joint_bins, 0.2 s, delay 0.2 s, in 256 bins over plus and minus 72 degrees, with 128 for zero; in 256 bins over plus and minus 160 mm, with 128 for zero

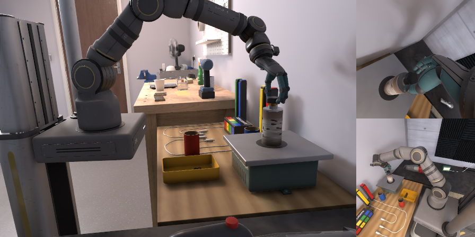R joints 12 37 22 77 -53 70 100, 580 -65 240, 1 1 -100, 27 -96 -1, 44, tips 13 11 104, 17 68 105, 3 68 105. Torso joints 559. Base. Camera 334 -767 365, -4 97 -24, 100 2 -5

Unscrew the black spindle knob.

133 118 131 145 124 110 117 86 128 139 127 128 124 127 128 127 127 128 128 128 128
